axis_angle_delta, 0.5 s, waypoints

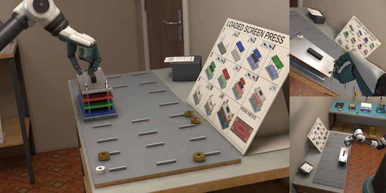R 574 -265 1027, 0 0 -100, 94 -34 0, 12, tips 15 33 124, 24 60 125, 7 60 125, -10 42 56, -22 41 51. Base. Camera 92 -1352 1327, 50 80 -32, 83 -55 -7

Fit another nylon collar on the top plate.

position: -0.1 0.1 -0.9; rotation: 0.75 -0.42 -0.51 0.1; gripper: 0.0; thumb: 0.1 1.1 -0.3; index: -0.1 -0.7 -0.2; middle: 0.0 -0.4 -0.2; ring: 0.0 0.0 0.0; little: 0.1 -0.1 0.1
base: 0.0 0.0 0.0
